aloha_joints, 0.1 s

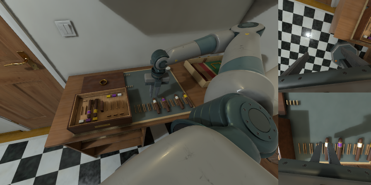R joints 108 75 -121 140 -98 77 -83, 382 -363 913, 0 1 -100, -54 -84 -1, 22. L joints -26 128 27 119 118 -71 42, 483 374 1103, 0 0 -100, 0 -100 0, 128. Torso joints 708. Base. Head -37 50. Camera 115 -47 1428, 51 -38 -77, -60 -80 0
[-0.460, 2.232, 0.479, 2.071, 2.066, -1.239, 0.725, 1.00, 1.886, 1.306, -2.120, 2.437, -1.707, 1.343, -1.452, 0.17, 0.708, 0.000, 0.000, 0.000, -0.641, 0.880]

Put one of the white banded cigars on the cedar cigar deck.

[-0.465, 2.233, 0.478, 2.071, 2.063, -1.235, 0.726, 1.00, 1.850, 1.332, -2.143, 2.424, -1.762, 1.327, -1.600, 0.17, 0.710, 0.000, 0.000, 0.000, -0.639, 0.880]
